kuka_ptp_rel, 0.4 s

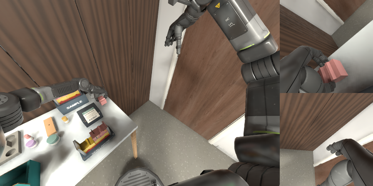R joints 108 49 -65 86 -104 98 -147, 524 -295 1282, 0 0 -100, 100 0 0, 96, tips 15 -12 123, 21 106 124, 4 106 125, -13 107 122, -28 104 102. L joints 92 24 -117 58 115 -38 -36, 637 152 900, 8 20 -98, -53 84 12, 38, tips 15 -21 124, 23 -74 125, 6 -74 124, -10 -41 58, -21 -40 52. Torso joints 336. Base. Camera 82 -21 1433, 71 -18 -68, -24 -97 0

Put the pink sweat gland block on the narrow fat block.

R: PTP_REL {A1 0.07, A2 -0.08, A3 0.00, A4 -0.15, A5 -0.01, A6 0.04, A7 -0.07}
L: PTP_REL {A1 9.51, A2 8.04, A3 1.92, A4 15.79, A5 2.41, A6 -6.75, A7 -6.91}
L: GRIP(23.5)
L: SET_ring({ring_x -0.4, ring_y -0.9, ring_z -1.1})
L: SET_little({little_x -0.3, little_y -0.9, little_z -1.0})
